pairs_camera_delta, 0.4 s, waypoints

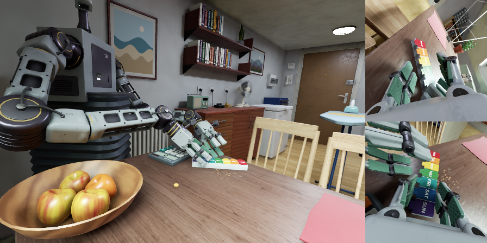R 85 139 700, 74 67 6, -7 17 -98, 52. L 151 114 741, 42 57 -70, 1 -78 -63, 60. Camera 291, 4 -98 -17

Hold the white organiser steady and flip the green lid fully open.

R: position x=-2 y=+9 z=+0 rotation rx=+0.1 ry=-0.1 rz=+0.7 grip=-10 | L: position x=+7 y=+3 z=-13 rotation rx=+0.0 ry=+0.8 rz=+0.2
